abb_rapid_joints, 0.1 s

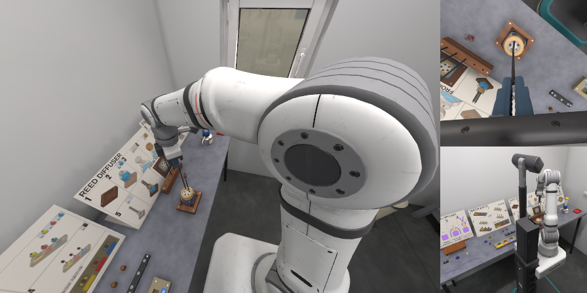R joints -60 12 105 0 62 109, 292 408 334, 1 2 -100, -75 -66 -2, 4. Torso joints 512. Base. Camera 2 168 766, 68 17 -71, 24 -97 0
MoveAbsJ [-60.4,11.5,104.7,-0.1,62.4,109.4], vmax, fine, tool0;
g_MoveTo 3.6;
Set_torso [512.3];
Set_base [0.0,0.0,0.0];

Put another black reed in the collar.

MoveAbsJ [-60.4,10.4,107.1,-0.1,61.8,109.3], vmax, fine, tool0;
g_MoveTo 0.0;
